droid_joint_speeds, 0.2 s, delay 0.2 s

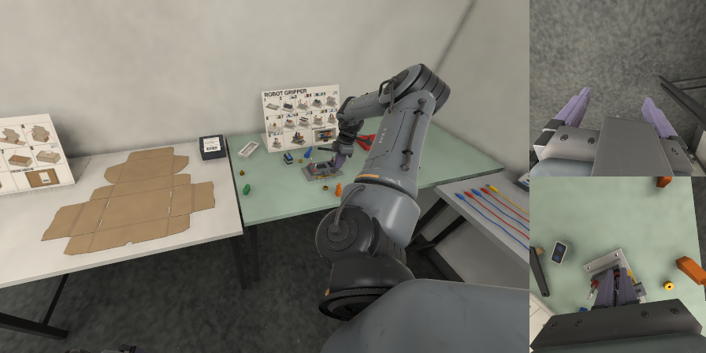R joints 44 128 -108 74 -39 39 46, -91 -809 857, 0 0 -100, -9 100 0, 11. L joints 27 -12 -37 83 18 -113 22, 488 -49 775, 0 0 -100, 0 -100 0, 94. Torso joints 310. Base. Head -84 44. Camera 169 -82 1447, 8 -72 -69, -99 -10 0

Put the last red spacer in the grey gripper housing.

[0.01, -0.01, 0.00, 0.00, 0.00, 0.00, 0.00, 1.00, 0.00, 0.00, 0.00, 0.00, 0.00, 0.00, 0.00, 0.00, 0.000, 0.000, 0.000, 0.00, 0.00, 0.00]
